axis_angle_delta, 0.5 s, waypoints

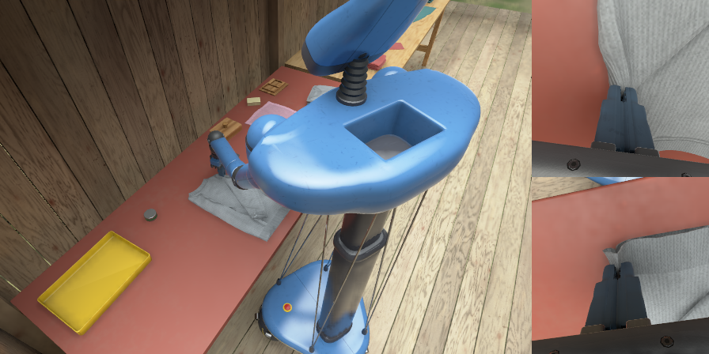R 309 10 832, -1 0 -100, -44 90 0, 4. L 635 176 831, -1 0 -100, -54 84 1, 3. Base. Camera -513 572 2055, 60 -34 -73, -52 -85 -3

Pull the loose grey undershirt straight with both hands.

right position: -1.3 2.2 2.4; rotation: 0.73 -0.68 0.12 2.1; gripper: 0.0
left position: -1.0 2.2 2.6; rotation: -0.43 -0.61 -0.66 5.0; gripper: 0.6
base: 0.0 0.0 0.0
